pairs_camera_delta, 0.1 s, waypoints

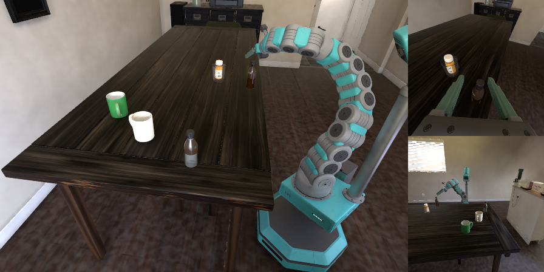R 250 -409 1214, -19 -6 98, 98 -12 19, 56. Camera 1324, 1 -81 -58

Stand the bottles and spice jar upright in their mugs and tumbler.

position x=+15 y=+9 z=-7 rotation rx=-0.5 ry=+1.6 rz=+1.2
